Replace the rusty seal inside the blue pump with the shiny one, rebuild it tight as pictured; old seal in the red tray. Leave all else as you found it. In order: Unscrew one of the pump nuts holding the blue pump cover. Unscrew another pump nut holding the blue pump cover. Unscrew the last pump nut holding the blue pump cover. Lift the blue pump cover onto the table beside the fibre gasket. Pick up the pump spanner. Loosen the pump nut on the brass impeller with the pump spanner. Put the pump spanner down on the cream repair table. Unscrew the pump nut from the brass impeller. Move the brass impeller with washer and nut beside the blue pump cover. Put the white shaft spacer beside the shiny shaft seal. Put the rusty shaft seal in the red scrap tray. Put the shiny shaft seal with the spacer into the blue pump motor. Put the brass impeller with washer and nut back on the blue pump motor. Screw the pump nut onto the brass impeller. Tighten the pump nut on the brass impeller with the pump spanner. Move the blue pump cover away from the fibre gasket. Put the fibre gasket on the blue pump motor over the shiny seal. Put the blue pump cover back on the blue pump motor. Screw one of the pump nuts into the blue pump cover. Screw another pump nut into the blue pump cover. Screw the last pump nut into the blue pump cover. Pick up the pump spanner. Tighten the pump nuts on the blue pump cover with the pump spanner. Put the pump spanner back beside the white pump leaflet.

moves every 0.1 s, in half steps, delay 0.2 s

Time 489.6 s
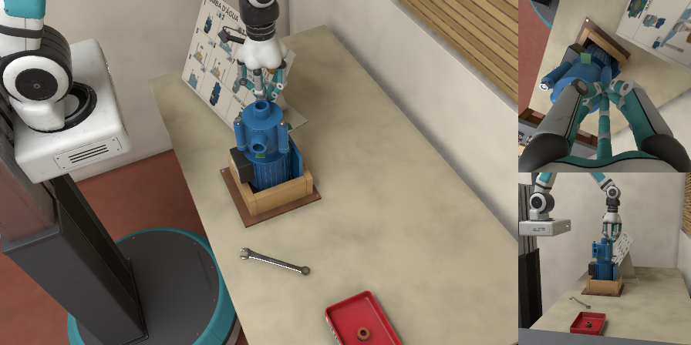C552 R487674444499600493600501496011t500487646i513495647m509510648r492511647l487496647e417542426

R497502497500606492500t500503499i498502499m495498497
R497502497499606494500t500503499m495498497r503495497
R497502497499606494500i497503499m494498497
R497502497499606494500t500503499l506501498
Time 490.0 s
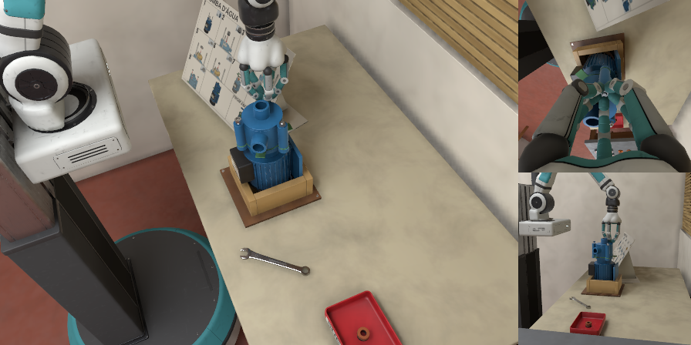C552 R487674444499600493568495427010t500487647i513495647m508511647r492510647l488496647e417541426

R497502497500606492500l506501497
R497502497500606492500m496496497
R497502497499606494500i496503498
R499502498499606494500m496495497r503495497
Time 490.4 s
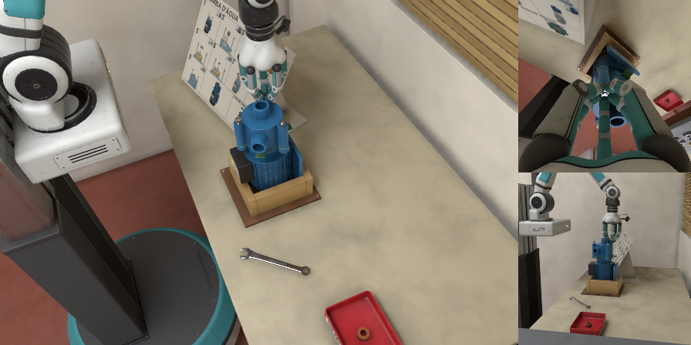C552 R487674444499600493497493400010t500487647i513495648m507512647r492510647l488496647e417541426

R499502496498606493500t500503498i495503497
R497502495498596493500i495503497
R497502497499558496500t500504498
Ri494504496m496495496r503495497l507500496
